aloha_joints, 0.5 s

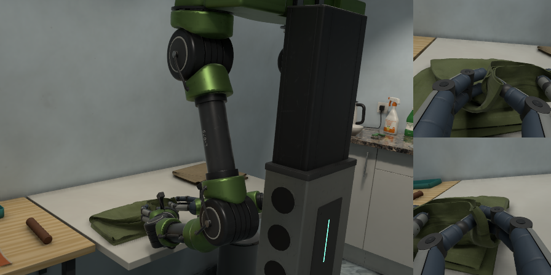R joints -20 -29 99 111 -36 -22, 430 -48 73, 97 22 -13, 22 -97 -3, 1, tips 0 -14 145, 12 2 147, -12 7 146. L joints -12 -30 100 106 -43 -19, 431 69 74, 97 -22 -14, -22 -97 3, 3, tips 0 18 145, 12 -2 147, -12 -2 146. Torso joints 658. Base. Camera -602 917 605, 67 -72 -20, -72 -69 6
[-0.216, -0.521, 1.738, 1.845, -0.742, -0.324, 0.02, 0.000, 0.018, 0.145, 0.012, -0.002, 0.147, -0.012, -0.002, 0.146, -0.347, -0.506, 1.726, 1.937, -0.625, -0.385, 0.01, 0.000, -0.014, 0.145, 0.012, 0.002, 0.147, -0.012, 0.007, 0.146, 0.658, 0.000, 0.000, 0.000]

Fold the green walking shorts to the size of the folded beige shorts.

[-0.220, -0.523, 1.710, 1.898, -0.753, -0.398, 0.00, 0.000, -0.013, 0.129, 0.012, 0.023, 0.132, -0.012, 0.019, 0.133, -0.363, -0.512, 1.712, 1.978, -0.619, -0.437, 0.00, 0.000, 0.017, 0.127, 0.012, -0.021, 0.133, -0.012, -0.016, 0.133, 0.658, 0.000, 0.000, 0.000]
